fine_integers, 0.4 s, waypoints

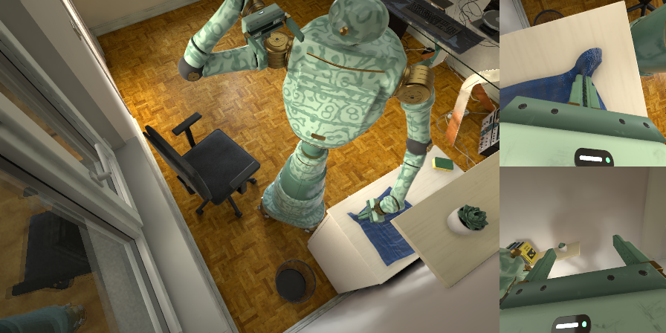R 228 -174 1715, 62 78 -9, 77 -63 -8, 107. L 235 337 823, 16 -38 -91, -93 -37 -1, 4. Camera 848 -23 2236, -43 -17 -89, -36 93 -1
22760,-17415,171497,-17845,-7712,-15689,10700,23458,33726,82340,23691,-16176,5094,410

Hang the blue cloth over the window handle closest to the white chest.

25662,-19267,166730,-17717,-8572,-15086,9923,23646,29923,89083,23318,-16351,5323,0
